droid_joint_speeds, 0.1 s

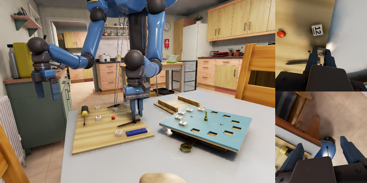R joints -8 28 83 0 -111 7, 590 -148 102, 0 0 -100, 0 -100 0, 94. L joints 5 9 98 0 -107 -144, 486 251 29, -1 0 -100, -65 76 0, 20. Torso joints 655. Base. Camera 1005 506 267, -88 -42 -24, -42 91 -5

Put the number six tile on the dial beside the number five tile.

[0.00, 0.00, 0.00, 0.00, 0.00, 0.00, 0.00, 0.01, 0.01, 0.20, -0.01, -0.17, 0.40, 1.00, 0.000, 0.000, 0.000, 0.00]
